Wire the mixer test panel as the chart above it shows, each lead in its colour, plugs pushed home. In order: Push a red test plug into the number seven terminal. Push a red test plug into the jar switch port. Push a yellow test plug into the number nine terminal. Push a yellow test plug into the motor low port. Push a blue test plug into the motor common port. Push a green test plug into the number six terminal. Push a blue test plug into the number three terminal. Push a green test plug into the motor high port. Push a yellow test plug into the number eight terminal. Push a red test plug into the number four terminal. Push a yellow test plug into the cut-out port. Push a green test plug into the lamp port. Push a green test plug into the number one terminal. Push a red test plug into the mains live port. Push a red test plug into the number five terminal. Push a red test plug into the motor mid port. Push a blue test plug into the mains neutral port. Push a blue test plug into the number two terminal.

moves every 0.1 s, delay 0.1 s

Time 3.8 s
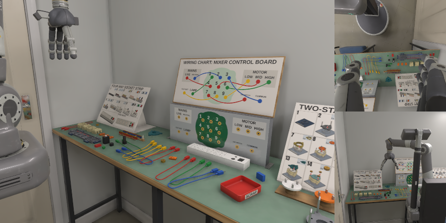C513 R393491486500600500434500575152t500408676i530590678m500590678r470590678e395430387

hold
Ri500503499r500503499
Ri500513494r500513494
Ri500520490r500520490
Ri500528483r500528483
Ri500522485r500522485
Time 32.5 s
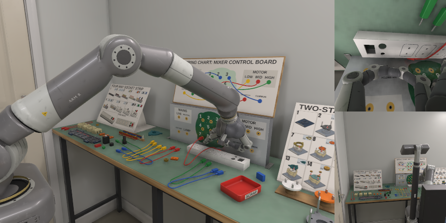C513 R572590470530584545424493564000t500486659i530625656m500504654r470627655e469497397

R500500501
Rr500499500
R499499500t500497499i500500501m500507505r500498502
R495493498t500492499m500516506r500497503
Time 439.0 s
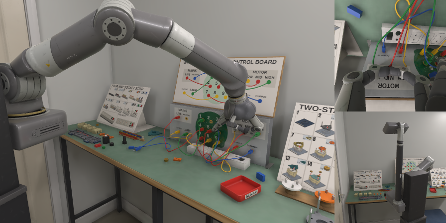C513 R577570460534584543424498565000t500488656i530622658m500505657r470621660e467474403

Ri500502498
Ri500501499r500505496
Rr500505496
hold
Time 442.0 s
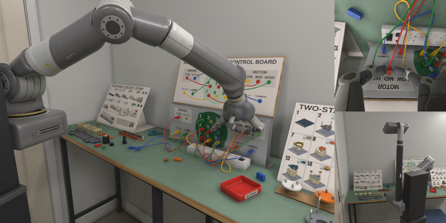C513 R576571459535583543424498565015t500480658i530624657m500518660r470620661e466473402

Rr500503497
hold
Rt500504500m500495499r500506495
Rt500505500
Rm500495500
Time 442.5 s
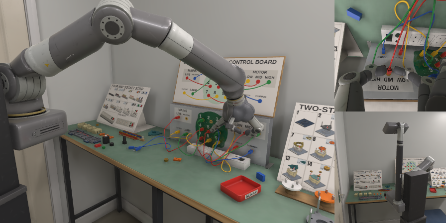C513 R576571459535583543424498565009t500482658i530624657m500515660r470622660e466473402

Rt500504500m500495500
Rt500503500m500495500
Rt500504500m500495500
Rt500504500m500495500
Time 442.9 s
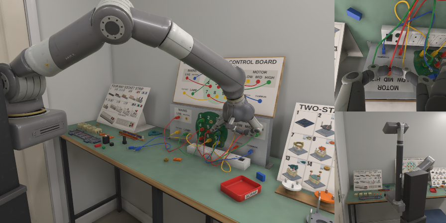C513 R576571459535583543424498565000t500486658i530624657m500510660r470624657e466473402

Rt500499500m500499500
Rt500502498i500498502m500495497r500499501
Rt500505495i500494505m500490493r500495504
Rt500508495i500493506m500487492r500491507
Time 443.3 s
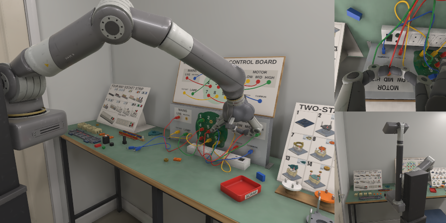C513 R576571459535583543424498565000t500486658i530622659m500509660r470623659e466473402

Ri500492506r500492507
Rt500509495i500492506r500492506
Ri500492506r500492506
Ri500492505m500486492r500492505
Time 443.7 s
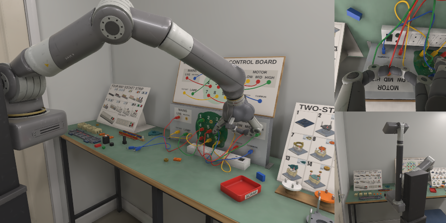C513 R576571459535583543424498565000t500486658i530613666m500509660r470614666e466473402

Ri500492505r500492505
Ri500492505r500492505
Ri500492505r500492505
Ri500492504r500492504
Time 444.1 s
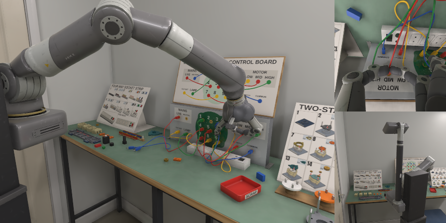C513 R576571459535583543424498565000t500486658i530603672m500509661r470605672e466473402

Ri500508495r500507496
Ri500508495r500508495
Ri500508495r500508495
Ri500508495r500508494
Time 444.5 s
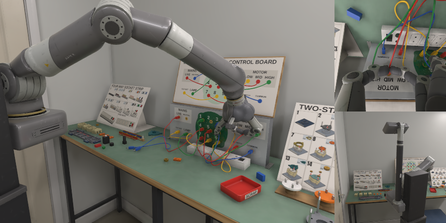C513 R576571459535583543424498565000t500486658i530608669m500509661r470609669e466473402

Ri500508495r500508494
Ri500508494r500508494
Ri500508494r500508494
Ri500508494r500508494
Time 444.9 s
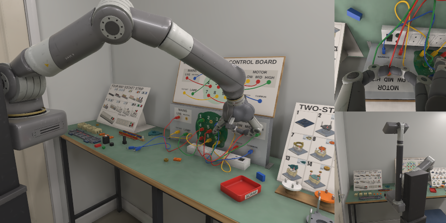C513 R576571459535583543424498565000t500486658i530617663m500509660r470615664e466473402

hold
Ri500505495r500507494
Ri500503497r500506495
Ri500503497
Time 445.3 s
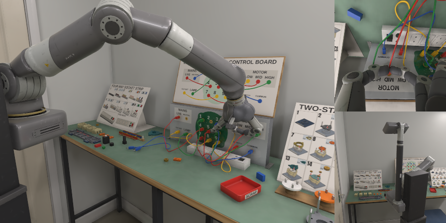C513 R576571459535583543424498565000t500486658i530623659m500509660r470617664e466473402

Ri500503497r500507494
hold
R500500502
R502500504
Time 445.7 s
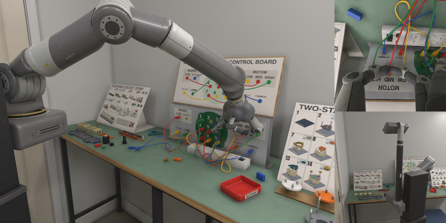C513 R577571459535583543424498565000t500486658i530622659m500509660r470617663e466473402

R504500507
R506501508
R507501508i500503497r500504496
R506501508t500507496r500503497
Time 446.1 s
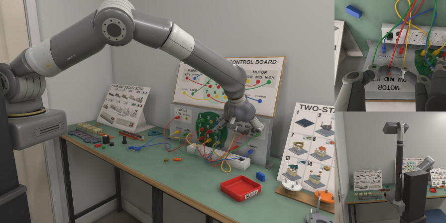C513 R578571460535583543424498565000t500487658i530622659m500509661r470624657e467474403

R506501508m500488493
Ri500503497m500488494
hold
R505501508i500503497
Rt500496501i500505496m500505500r500499501
R502501505t500491501m500511499
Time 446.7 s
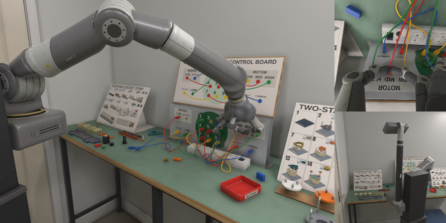C513 R578571460535583543425498566000t500487657i530621660m500510660r470626655e467475403

R499500501t500489502i500503497m500512500
R499499499t500489502r500499501
R500497497t500491502m500503500
R496491492t500496501m500498500
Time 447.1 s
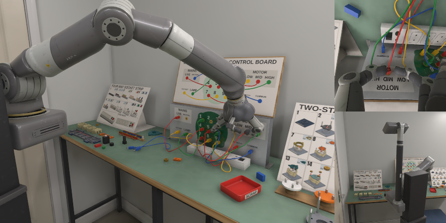C513 R577571461535583543424499565020t500478658i530624657m500521660r470625656e467474403

R489484487500501500500t500501500
R479481480499503501500t500503500
R471482476498505503500t500504500
R469484479497510506500
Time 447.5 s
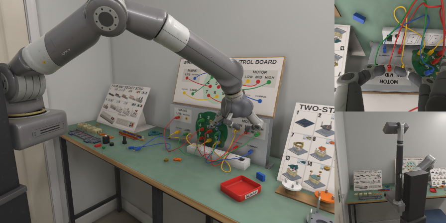C513 R569563452536584540427498569018t500478658i530625657m500519660r470624657e459463398

R469486484495514508500
R471488489495515508500
R473489492495515508500
R474491494496516509500
